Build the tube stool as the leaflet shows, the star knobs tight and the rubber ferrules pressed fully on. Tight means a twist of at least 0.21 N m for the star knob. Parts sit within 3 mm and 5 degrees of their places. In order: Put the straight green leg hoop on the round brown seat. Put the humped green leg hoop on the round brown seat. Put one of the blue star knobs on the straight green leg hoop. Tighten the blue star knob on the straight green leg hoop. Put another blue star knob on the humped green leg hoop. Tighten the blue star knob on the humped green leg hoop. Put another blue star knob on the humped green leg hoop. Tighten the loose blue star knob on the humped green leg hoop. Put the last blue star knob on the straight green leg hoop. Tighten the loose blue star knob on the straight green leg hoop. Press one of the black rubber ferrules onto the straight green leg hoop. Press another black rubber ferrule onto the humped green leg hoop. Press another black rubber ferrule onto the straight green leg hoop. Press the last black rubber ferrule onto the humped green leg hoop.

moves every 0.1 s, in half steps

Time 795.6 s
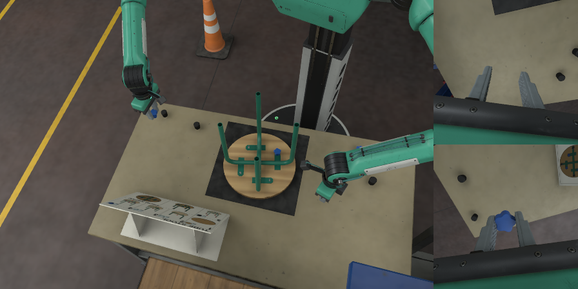C560 R407773443499600500454499411029e406689532 L556791362500600500561500580043e638691368

R566484500500568498500
R563500508500574498500
R569510513500578500500e502510496
R577514512500578500500
R590518509500572500500
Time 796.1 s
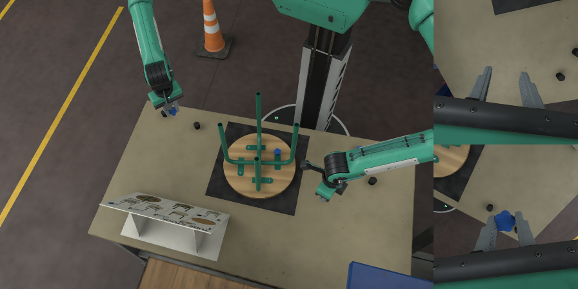C560 R425774445500600500408500461029e407691532 L556791362500600500561500580043e638691368

R598520506500566498500
R606520500500556498500
R613522497500546500500
R619524494500536500500
R619526492500530500500
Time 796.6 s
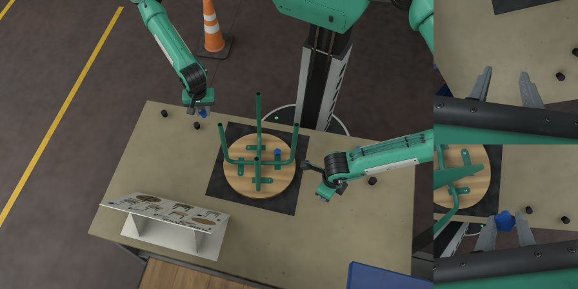C560 R454781444500600500400500503029e411702524 L556791362500600500561500580043e638691368

R617536491500522500500e529552434
R611550491500516500500e537558435
R599568494500510500500e543566446
R583584496e546566456
R564590498498498500500
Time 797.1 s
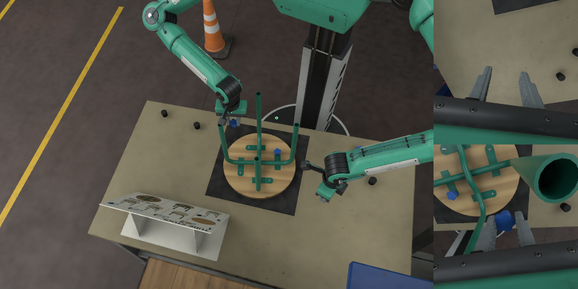C560 R480798442500600500401500514029e421718510 L556791361500600500561500580043e638691368

R548590501498496498500
R536598504500492498500
R530606503500490500500
R522606504498488502500
R516598506498488500500
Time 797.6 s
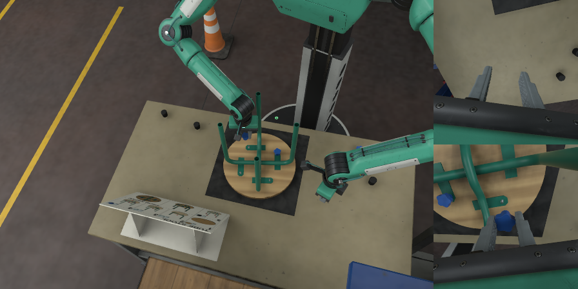C560 R488826442500600501400500505029e432732505 L556791361500600500561500580043e638691368

R510580505498488500500e530526485
R506558505498490500500
R502530502
hold
hold
hold
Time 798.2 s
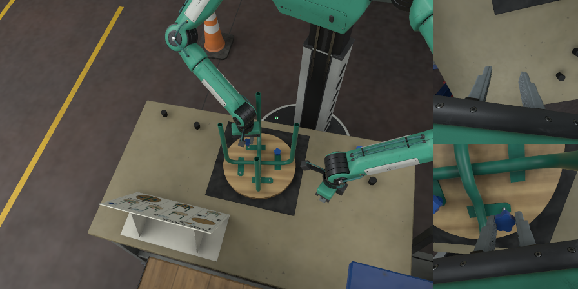C560 R490837442500600500400500500029e437736503 L556791361500600500561500580043e638691368

hold
hold
R498500502
hold
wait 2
R503508506500508500500
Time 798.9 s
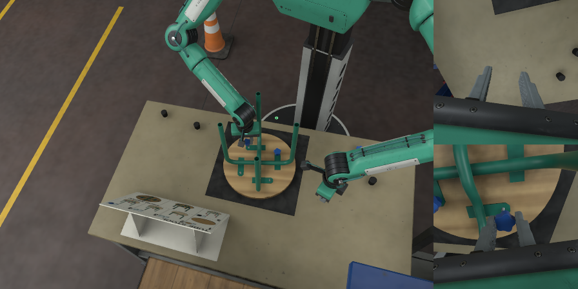C560 R489837442500600500400500501029e437736503 L556791361500600500561500580043e638691368

R505518509500516500500
R507522511500516500500
R505518509500514500500
R504514504
R502512502
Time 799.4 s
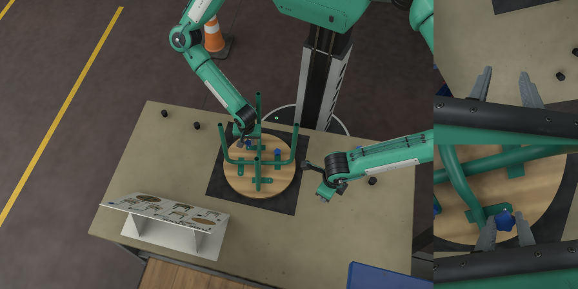C560 R490842444500600500401500512029e440740505 L556791361500600500561500580043e638691368

R500510500500494502500
R500510502500484502500
R500508502498478500500
R500508502498474500500
R500508502500476500500
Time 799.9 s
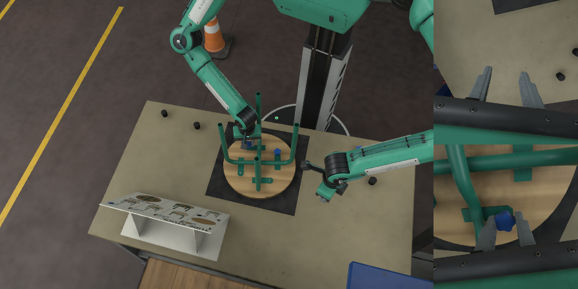C560 R491845444500600500400500495029e441740503 L556791361500600500561500580043e638691368

R500506502500480500500
hold
hold
hold
R500502502500548500500
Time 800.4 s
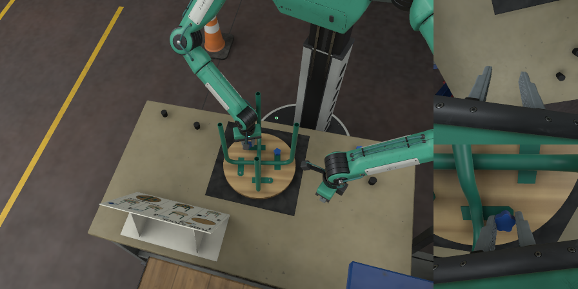C560 R491845444500600500400500491029e441739502 L556791361500600500561500580043e638691368

R500502504500598500500e519528534
R500502504498620500500
R500502504496622500500
R500502502498622500500
R502502502502622498500e538532538
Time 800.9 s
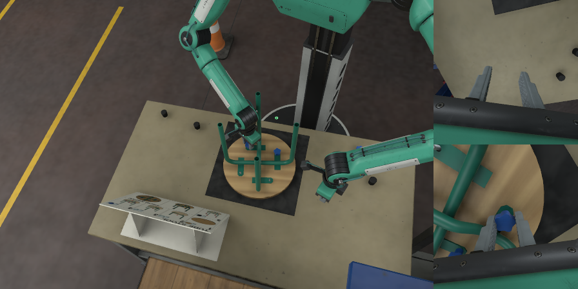C560 R491845444499600500436499577029e447748513 L556791361500600500561500580043e638691368

R502502502504624496500
R502502502505614494500
R502502502504574496500
hold
R500502502502506498500
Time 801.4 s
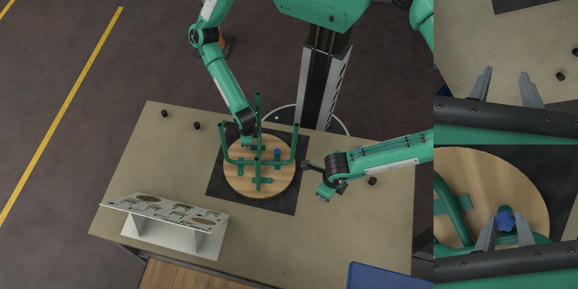C560 R491845444501600501507499600029e455753520 L556791362500600500561500580043e638691368

hold
R500502502502502498515
R500502502502500498514
hold
hold
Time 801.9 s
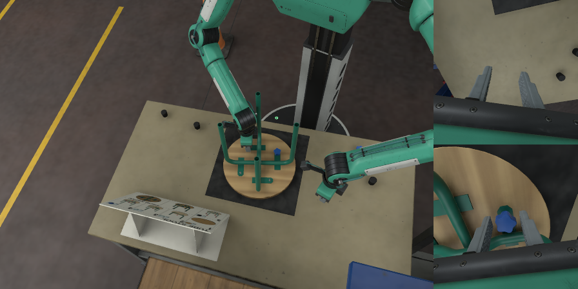C560 R491846444502600502507498600043e455753520 L556791361500600500561500580043e638691368

R502498504500494500500
R500496502498454502500
R498496500496410502500
R498498500494386503500e458468460
R500498502496382504500
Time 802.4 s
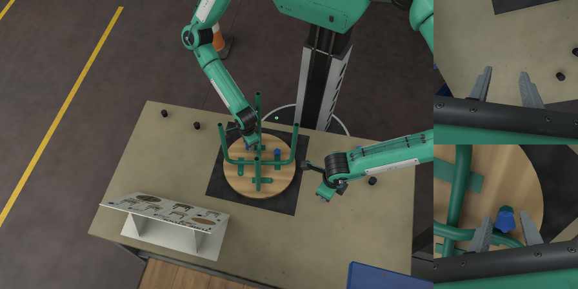C560 R491846444499600500454500589043e449749515 L556791361500600500560500580043e638691368

R500498502498384502500
R500498502502384498500
R500498502504382496500
R500498502504382496500e473462443
R500498502502384496500
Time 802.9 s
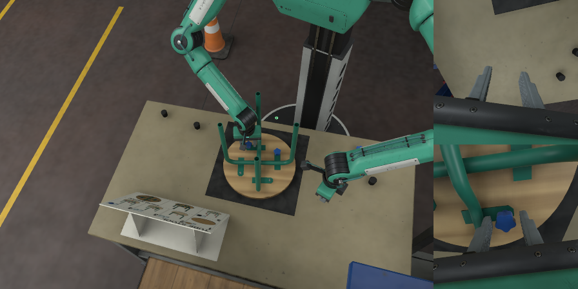C560 R491846444501600502400501491043e441740503 L556791361500600500561500580043e638691368

R500496502500384496500
R502496502498384496500
R502498502498382496500e489462447
R500498504498382498500
R498498502498388498500
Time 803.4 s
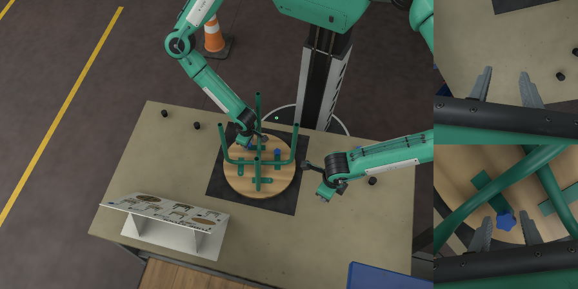C560 R491845444502600502452503413043e438731490 L556791361500600500560500580043e638691368

R500498504498418498500
R500498502498454498476
R502498504500480500500
R500498502
hold
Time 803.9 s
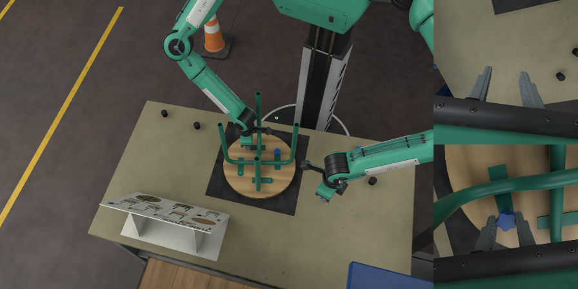C560 R491845444502600502492502400029e437727485 L556791361500600500561500580043e638691368

R500498502500510500500
R502498502502550500500
R502498502502594502500e505526535
R502500502502616502500
R502500500504620502500
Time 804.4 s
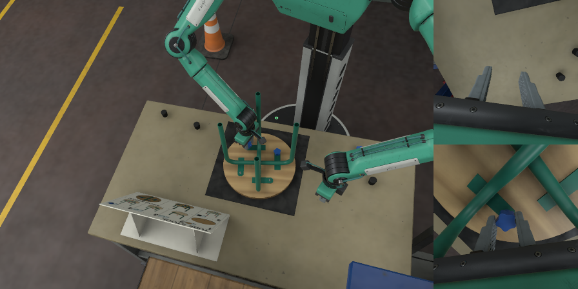C560 R491845444502600501431502428029e438732492 L556791361500600500561500580043e638691368

R502500500504622502500
R502500500504622502500e518536542
R500500500500622502500
R500502500498620504500
R500502500498620504500
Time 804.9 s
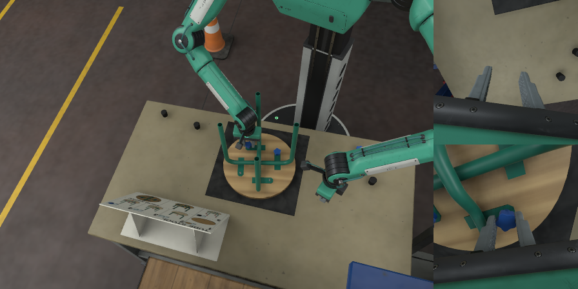C560 R491845444501600500405501530029e442742505 L556791361500600500561500580043e638691368

R498502500496620504500e532534543
R498502500498620504500
R498502500502620500500
R498502502504620496500
R498502502506614497500e538528526
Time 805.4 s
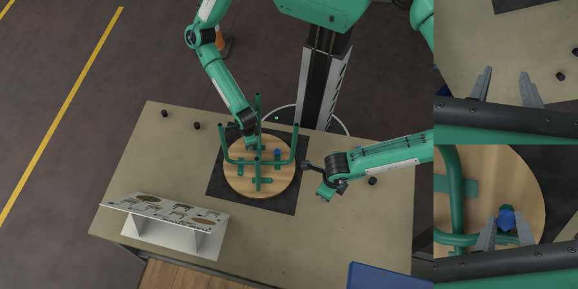C560 R491845443500600500473500596029e452751517 L557791361500600500561500580043e638691368

R498502504506572497500
R498502504504526498500
hold
hold
R500502504502500500515
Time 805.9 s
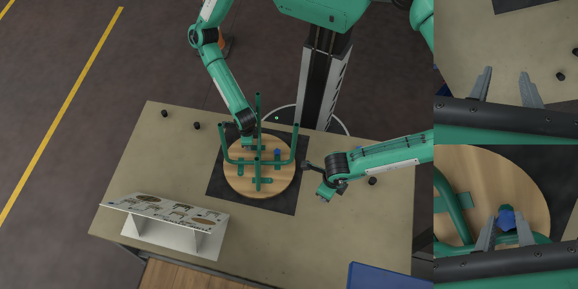C560 R491846443501600501505499600030e454753519 L556791361500600500561500580043e638691368

R500502504502500500514
R500500504
hold
R500498502500492500500
R502498502498452502500
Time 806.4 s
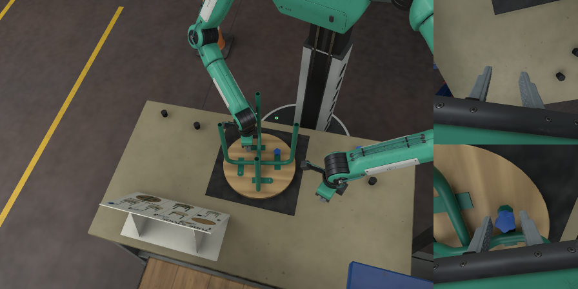C560 R491846444501600501499499600043e454753519 L556791361500600500561500580043e638691368

R500498502496408502500
R500498502496386504500
R500498502496382504500
R502498502498382502500e464464454
R500498502502382498500
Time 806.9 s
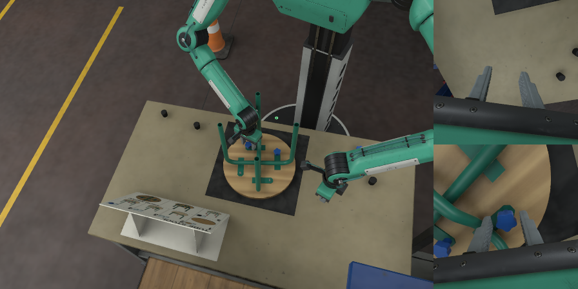C560 R491846444499600499419500559043e446746510 L556791361500600500561500580043e638691368

R498498502504384496500
R500498504505384494500
R500496502502382496500
R500496502500382496500
R500498502498384496500e485462446
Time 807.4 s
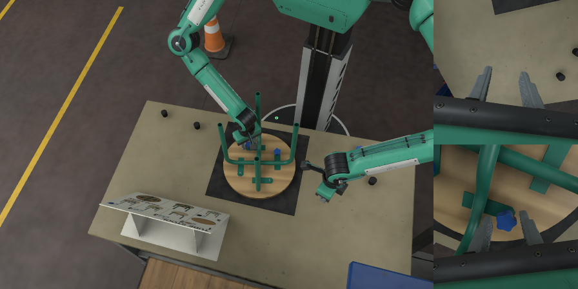C560 R491846444502600502415503447043e440736498 L556791361500600500561500580043e638691368

R498498502498382498500
R498498500496382498500
R502498500498388498500
R500498502498418498500
R500496502500454498476
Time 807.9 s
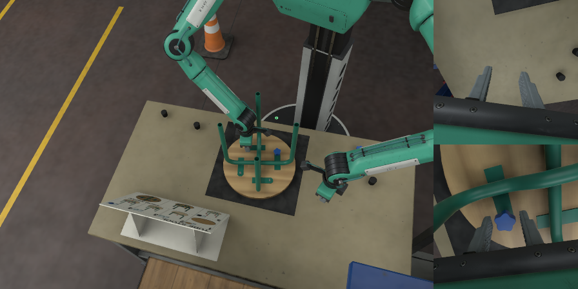C560 R491846444502600502490502401039e438728485 L556791361500600500561500580043e638691368

R500498504500480500500
hold
hold
R500498502500510500500
R500498502502550500500e500512516
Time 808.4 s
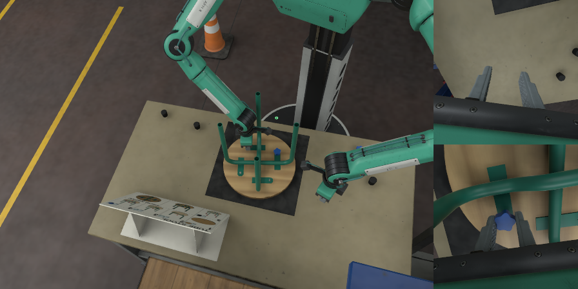C560 R491845444502600502489502401029e438727485 L556791361500600500561500580043e638691368

R500500502502594502500
R500500502502616502500
R500500502504620502500e510536545
R500500502504620502500
R500502502504620502500
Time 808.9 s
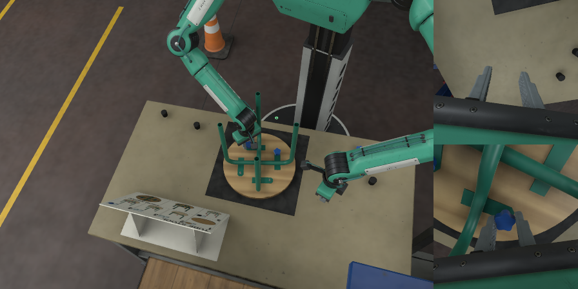C560 R490846444501600502413502451029e439736497 L556791362500600500561500580043e638691368

R502502502500622502500
R502502502498622504500e524534545
R500502502498620504500
R500502502495620506500
R500502502498620504500
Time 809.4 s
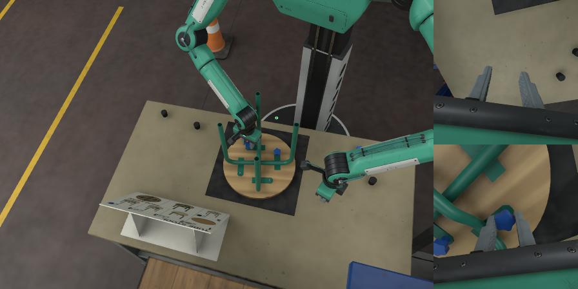C560 R491846444499600499424500565029e445745510 L556791361500600500561500580043e638691368

R500502502502620500500
R502502502504620496500e539532532
R502502504507614495500
R500502504504572496500
R500502504504526498500
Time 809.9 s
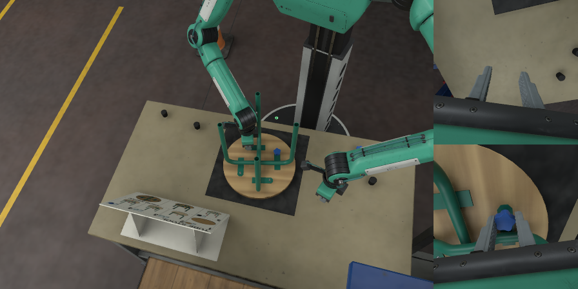C560 R491846444501600500499500600029e454752520 L556791361500600500561500580043e638691368

hold
hold
R500502504502500498514
hold
hold
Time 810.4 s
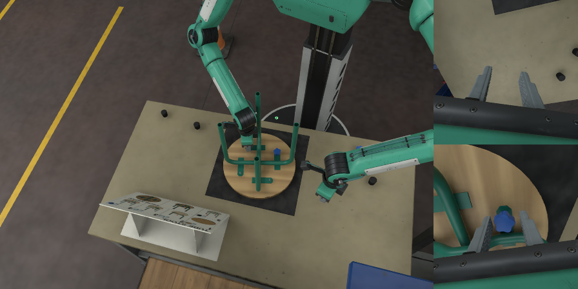C560 R491846444501600501501499600043e454753520 L556791361500600500561500580043e638691368

hold
R500498502500472500500
R500498502498426502500
R498498500496394504500
R500498500493384505500e462468458
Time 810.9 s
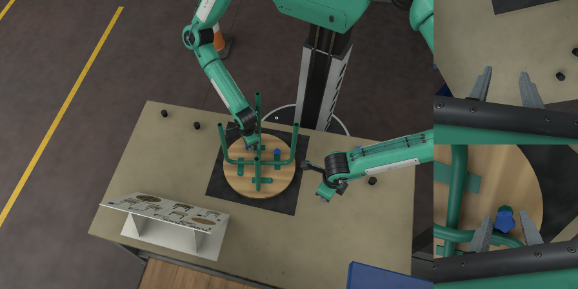C560 R490846444499600500447500585043e450750516 L556791361500600500560500580043e638691368

R500498500496382504500
R500498502502382498500
R500498502504382496500
R502496502505382494500
R502498502502382496500
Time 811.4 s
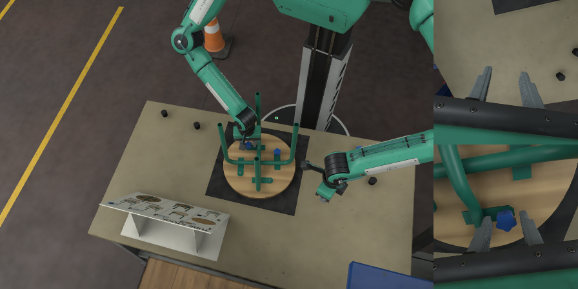C560 R491846444501600501400501493043e442740503 L556791361500600500561500580043e638691368

R500498502500382496500e481462444
R500498502498382496500
R500496502498382498500
R500498504498382498500
R500498502498382498500
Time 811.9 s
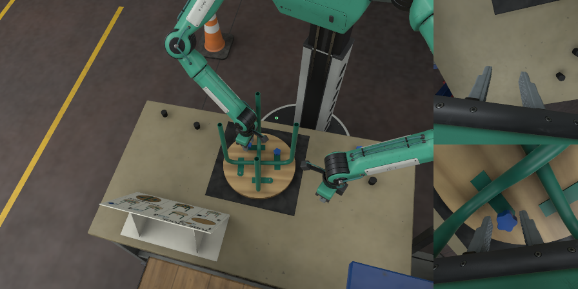C560 R491846444502600502460503408043e438731490 L556791361500600500561500580043e638691368

R500498502498400498500e499466450
R500498504498436498500
R500498504500468498476
R500498504500488500500
hold
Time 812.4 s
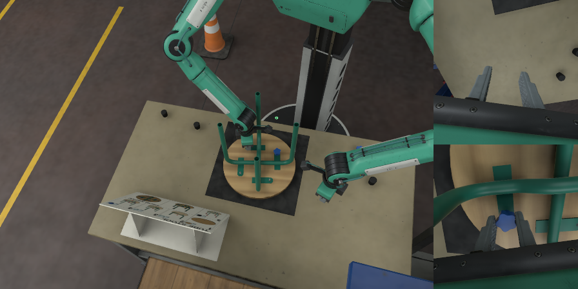C560 R491846444502600502502502400029e438726483 L556791361500600500561500580043e638691368

hold
R500498502500526500500
R502498502502568500500
R502500502502598502500
R502500502504610502500
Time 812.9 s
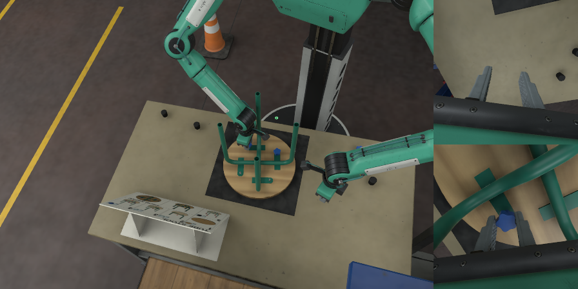C560 R491846444502600501452502412029e437730489 L556791361500600500561500580043e638691368

R502500502504612502500e510532539
R502502502504610502500
R502502502504610500500
R502502502504610500500
R502502502502610502500
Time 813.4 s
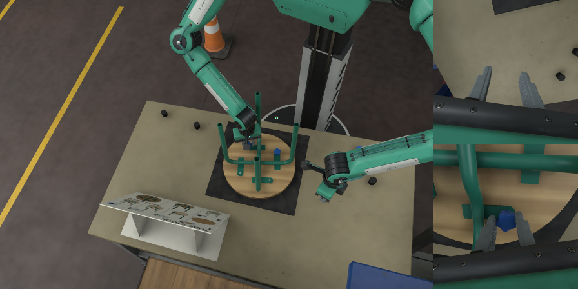C560 R491846444501600501400501495029e441739502 L556791361500600500561500580043e638691368

R502502502500610502500e525532537
R500502500498610504500
R500502502498610504500
R500502502498612502500
R500502502502610498500e535530532
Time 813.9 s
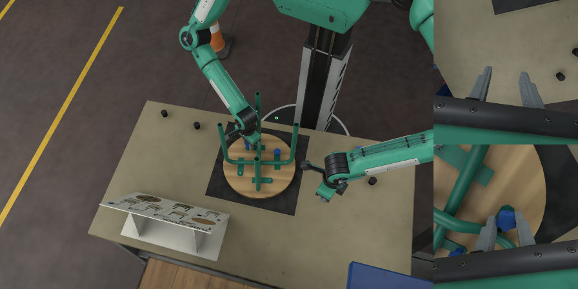C560 R491846444499600499443500582029e448748513 L556791361500600500561500580043e638691368

R500502502504610496500
R500502502506610497500
R500502504506586497500
R500502504504542498500
hold
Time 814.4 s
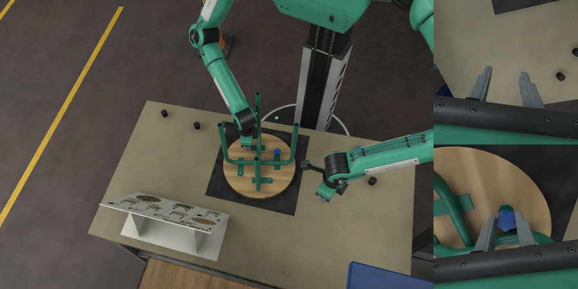C560 R491846443501600501508499600029e455753520 L556791361500600500561500580043e638691368

R500502504502502498500
hold
hold
R500502504502498500515
R500502504502498500514
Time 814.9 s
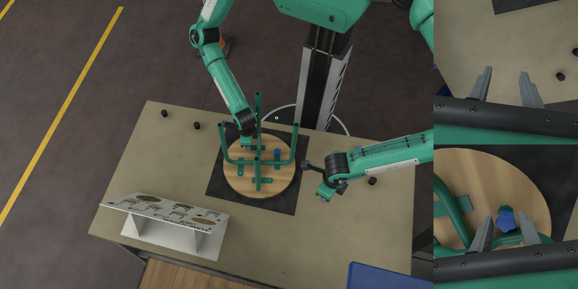C560 R490846444501600501509499600044e456753520 L556791361500600500561500580043e638691368

hold
hold
R502498502500474500500
R502498502498428502500
R500498500496394502500e459472464
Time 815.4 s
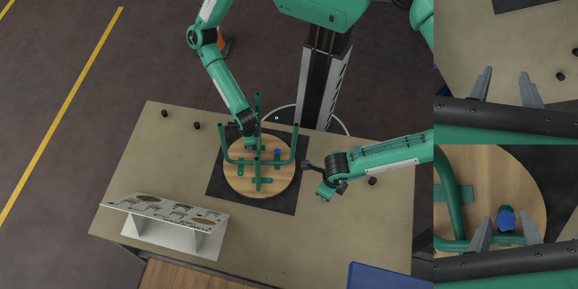C560 R491846444500600501475499597043e453752518 L556791361500600500561500580043e638691368

R500498502496384504500
R498498502496384504500
R502498504500384500500e464464454
R500498504502384496500
R500498502505382494500
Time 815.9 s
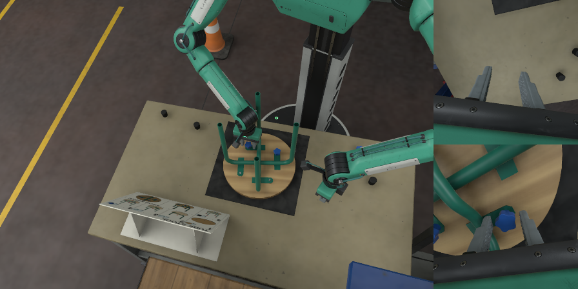C560 R491846444500600500406500535043e443743507 L556791361500600500561500580043e638691368

R500498502502382496500
R500496500500384496500
R500496502500384496500e483462446
R498498502498384498500
R498498502498384498500
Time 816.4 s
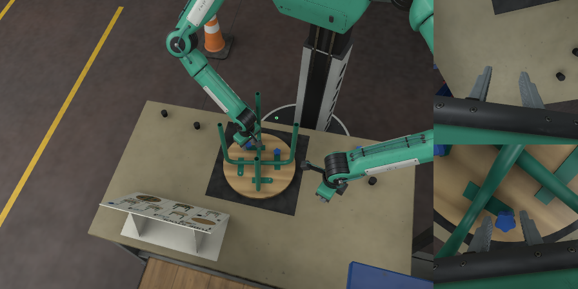C560 R490846444502600502432502426043e438734494 L556791361500600500561500580043e638691368

R500498502498382498500
R500498500498402498500
R500498502498438498500e499476466
R500498502500468500476
R502498502500488500500
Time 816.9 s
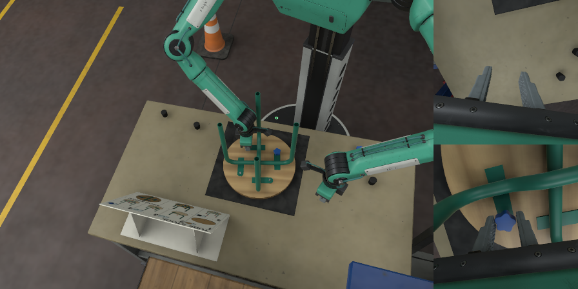C560 R491846444502600502489502401033e438727484 L556791361500600500561500580043e638691368

hold
hold
R500498504500526500500
R500498504502574500500
R500500504502608500500
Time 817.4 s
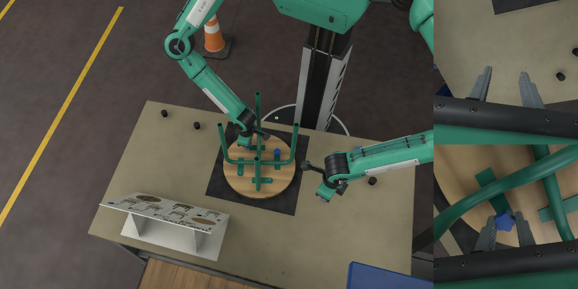C560 R491846444502600502466502406029e438729488 L556791361500600500561500580043e638691368

R500500504504620502500
R500500504504622502500
R502502504504620502500e516534542
R502502504504620502500
R502502504502622502500
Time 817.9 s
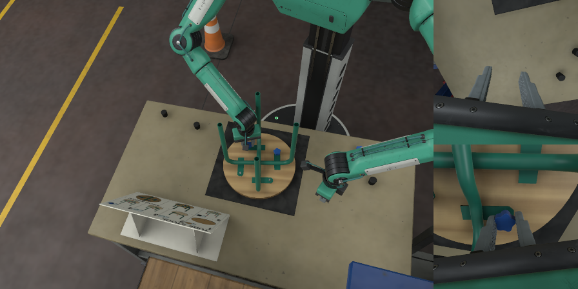C560 R490846444501600501400501498029e440739501 L556791361500600500561500580043e638691368

R502502504498622504500
R502502504496620504500
R502502504498620504500e534534542
R502502504502622500500
R502502504504622496500
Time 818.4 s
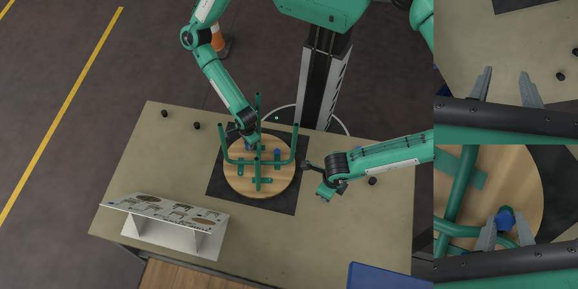C560 R490846444499600499454500589029e448748514 L556791361500600500560500580043e638691368

R502502504507620495500
R502502504506594497500
R502502504504548498500
hold
hold
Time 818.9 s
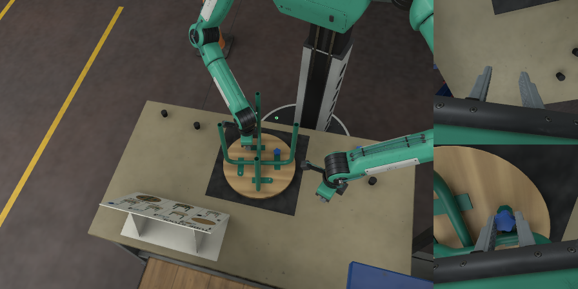C560 R491846444501600500507500600029e455753520 L556791361500600500561500580043e638691368

R502502504504500498514
hold
hold
R500498502
R500498502500492500500
